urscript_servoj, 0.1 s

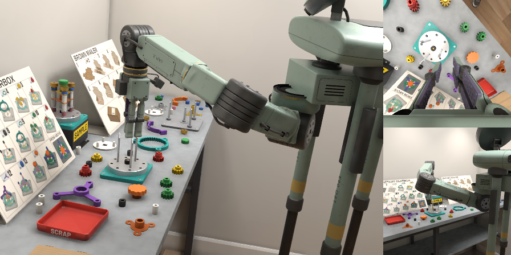R joints -53 108 72 107 67 101 100, 665 -37 155, 0 0 -100, -35 94 -1, 26. Torso joints 576. Base. Camera 765 1259 600, -19 -93 -31, -98 17 10
servoj([-0.9169, 1.8886, 1.2540, 1.8651, 1.1689, 1.7608, 1.7418])
rq_move(200)
set_torso([0.576])
set_base([0.000, 0.000, 0.0000])

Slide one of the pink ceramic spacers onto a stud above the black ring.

servoj([-0.9158, 1.8896, 1.2537, 1.8656, 1.1686, 1.7614, 1.7407])
set_base([0.004, -0.016, -0.0241])
